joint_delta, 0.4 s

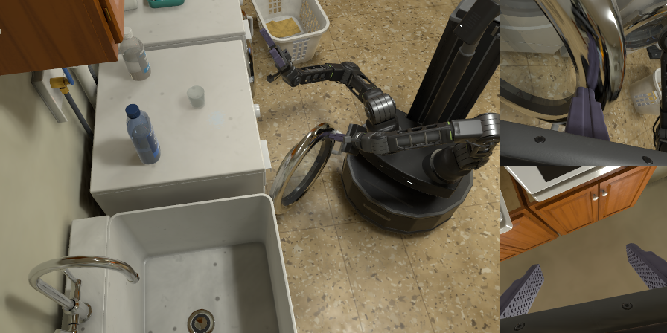R joints 130 92 121 117 -89 -43 -21, 258 -644 844, 35 -24 91, 57 82 0, 110. L joints -39 25 10 104 36 41 -39, 320 -277 583, -16 -75 -64, -84 -23 49, 0. Torso joints 13. Camera 1305 113 2002, -40 -34 -85, -60 80 -4

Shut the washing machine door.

R499487534478513527517500 L427599524431511342529500 T501
